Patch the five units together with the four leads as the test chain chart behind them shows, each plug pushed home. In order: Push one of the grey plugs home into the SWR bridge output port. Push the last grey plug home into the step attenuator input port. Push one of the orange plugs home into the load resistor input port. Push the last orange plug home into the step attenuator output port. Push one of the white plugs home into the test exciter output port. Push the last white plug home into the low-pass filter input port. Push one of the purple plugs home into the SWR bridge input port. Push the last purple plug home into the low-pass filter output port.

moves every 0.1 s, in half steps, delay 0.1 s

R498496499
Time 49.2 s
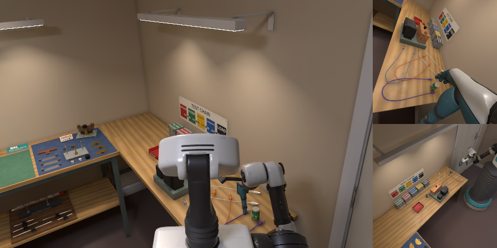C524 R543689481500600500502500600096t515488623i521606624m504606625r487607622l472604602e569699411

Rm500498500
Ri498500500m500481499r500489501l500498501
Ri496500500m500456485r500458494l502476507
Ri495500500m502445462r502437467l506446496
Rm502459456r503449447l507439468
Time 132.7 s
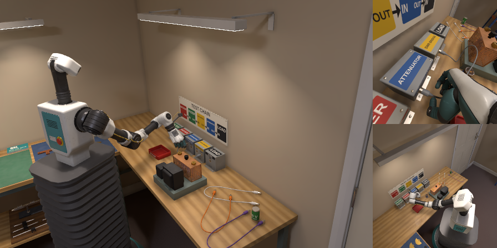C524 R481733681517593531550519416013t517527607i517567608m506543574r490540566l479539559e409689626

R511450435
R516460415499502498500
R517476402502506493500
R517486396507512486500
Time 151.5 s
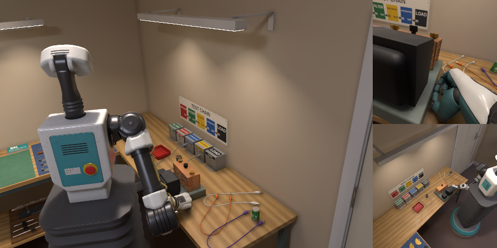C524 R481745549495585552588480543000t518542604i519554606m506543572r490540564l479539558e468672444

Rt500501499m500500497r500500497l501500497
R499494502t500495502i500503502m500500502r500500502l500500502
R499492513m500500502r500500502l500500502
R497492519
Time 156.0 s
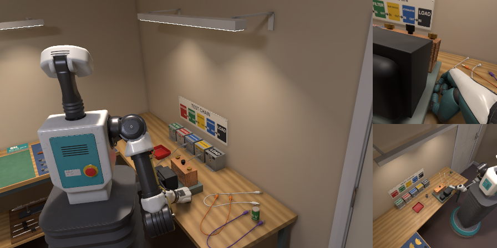C524 R480745560495586551589480542000t517538605i519555606m507543574r490540566l479539560e463680453

R482486548i500499502
R483486546i500500502
Rt505500502
Ri499501503
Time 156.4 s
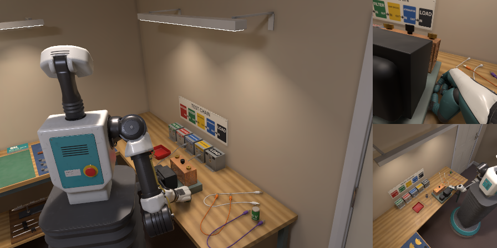C524 R480745561495586551589480542000t517538606i519555607m507543574r490540566l479539560e462681454

Ri499502503
R486488533502498499500
Rt506500501i499503502
hold
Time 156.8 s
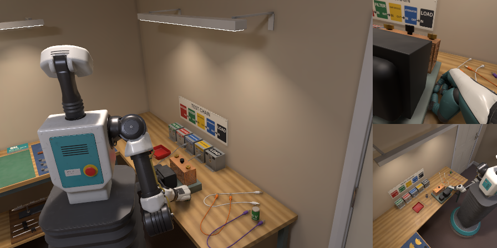C524 R479745563495586551588480542000t517538606i519554607m507543574r490540566l479539560e462681455

Ri499504502
hold
Ri499505503
hold
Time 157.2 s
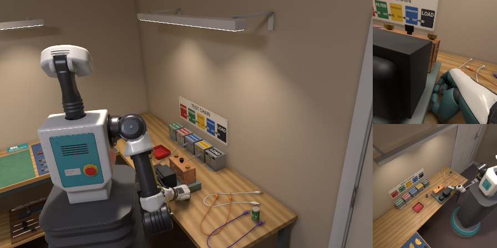C524 R479745564495586551588480543000t517538606i519555608m507543574r490540566l479539560e462681455

Ri499504502
hold
hold
Rt507500500
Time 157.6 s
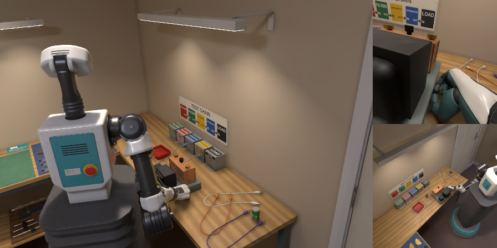C524 R479745565495586551588480543000t517537607i518558609m507543574r490540566l479539560e462682455

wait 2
Ri500501500
Rt507500500i500499500
Ri500499499
Ri500498499
R496494501t506500500
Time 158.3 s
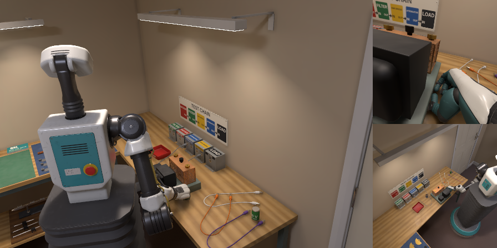C524 R479744565495586551588480543000t517537606i518559609m507543574r490540566l479539560e462682456

R502496483t506500499
R507496465i500499499
R510492452t501500500
R509482450t496490501i499509499
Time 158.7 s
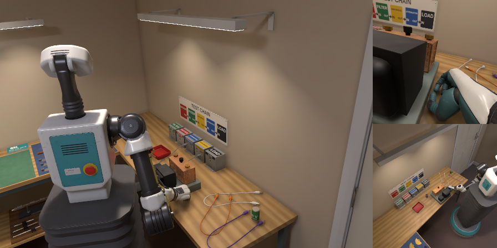C524 R479744562495586552588480543000t523537605i518558608m507543574r490540566l479539560e464680453

R508468452t495490501i499510500
R523470469500508500500t495492500
R549484497499522504500
R569496518498532507500
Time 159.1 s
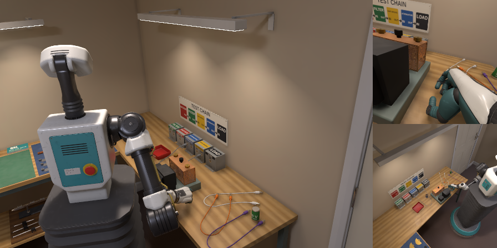C524 R482740553495586552589480541012t519528606i517566608m507543574r490540566l479539560e468673445

R575500525498538507500
R576502521496540507500
R573502516496540507500
R568502513494538508500
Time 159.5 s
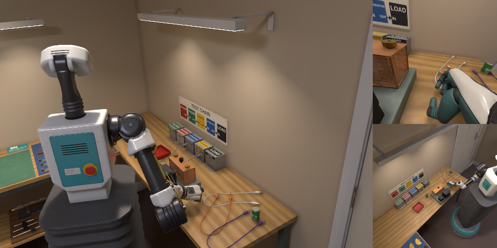C524 R495740556502586551596484523013t517527606i517567608m507543574r490540566l479539560e476675453

R565500509492538508500
R560500508490538509500
R556498508490538509500
R551496505488536509500
